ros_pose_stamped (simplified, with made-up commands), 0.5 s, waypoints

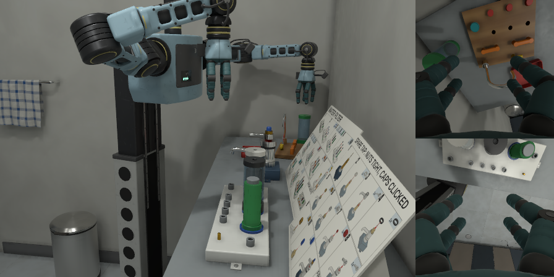R 352 -301 351, -1 0 -100, 45 -89 0, 56, tips 19 -36 131, 19 36 131, -19 36 131, -19 -36 131. L 444 505 235, 0 -1 -100, -14 -99 1, 65, tips 19 41 131, 19 -41 130, -19 -42 131, -19 41 131. Base. Camera 712 -1164 464, -40 88 -24, 91 41 0
right_pose: {position: {x: 0.3516, y: -0.3014, z: 0.3506}, orientation: {x: 0.973, y: 0.232, z: -0.003, w: 0.000}}
right_gripper: {position: 0.0560}
right_thumb: {thumb_x: 0.0188, thumb_y: -0.0362, thumb_z: 0.1306}
right_index: {index_x: 0.0186, index_y: 0.0360, index_z: 0.1308}
right_middle: {middle_x: -0.0186, middle_y: 0.0357, middle_z: 0.1308}
right_ring: {ring_x: -0.0186, ring_y: -0.0363, ring_z: 0.1308}
left_pose: {position: {x: 0.4440, y: 0.5049, z: 0.2353}, orientation: {x: 0.998, y: -0.070, z: 0.000, w: 0.005}}
left_gripper: {position: 0.0654}
left_thumb: {thumb_x: 0.0185, thumb_y: 0.0408, thumb_z: 0.1305}
left_index: {index_x: 0.0186, index_y: -0.0408, index_z: 0.1305}
left_middle: {middle_x: -0.0186, middle_y: -0.0417, middle_z: 0.1307}
left_ring: {ring_x: -0.0186, ring_y: 0.0415, ring_z: 0.1307}
base: {forward: 0.0000, left: 0.0000, turn_left: 0.000}

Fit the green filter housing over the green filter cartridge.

right_pose: {position: {x: 0.3516, y: -0.3010, z: 0.3507}, orientation: {x: 0.973, y: 0.232, z: -0.003, w: 0.001}}
right_gripper: {position: 0.0569}
right_thumb: {thumb_x: 0.0188, thumb_y: -0.0364, thumb_z: 0.1306}
right_index: {index_x: 0.0186, index_y: 0.0368, index_z: 0.1308}
right_middle: {middle_x: -0.0186, middle_y: 0.0360, middle_z: 0.1308}
right_ring: {ring_x: -0.0186, ring_y: -0.0369, ring_z: 0.1308}
left_pose: {position: {x: 0.4225, y: 0.6189, z: 0.1994}, orientation: {x: 0.991, y: 0.132, z: 0.001, w: -0.001}}
left_gripper: {position: 0.0652}
left_thumb: {thumb_x: 0.0186, thumb_y: 0.0413, thumb_z: 0.1305}
left_index: {index_x: 0.0186, index_y: -0.0412, index_z: 0.1305}
left_middle: {middle_x: -0.0186, middle_y: -0.0418, middle_z: 0.1307}
base: {forward: 0.0000, left: 0.0001, turn_left: 0.000}
